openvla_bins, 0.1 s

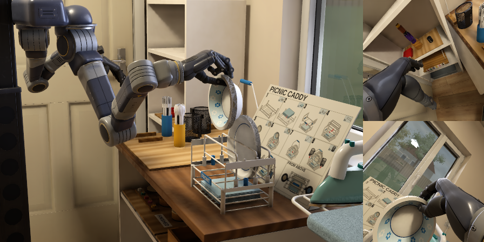R 117 -116 1353, 79 46 41, 51 -86 0, 8, tips 15 34 125, 23 58 125, 6 58 126, -10 43 56, -22 42 50. L -297 -144 2147, -1 97 23, -83 12 -54, 96, tips 15 12 123, 21 -106 124, 4 -106 125, -13 -107 122, -28 -104 102. Base. Camera 530, 0 -97 -23

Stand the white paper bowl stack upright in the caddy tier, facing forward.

129 132 127 128 128 127 0 128 128 128 128 128 128 128 128 128 128 128 128 128 128 128 128 128 128 128 128 128 255 128 128 128 128 128 128 128 128 128 128 128 128 128 128 128 128 128 128
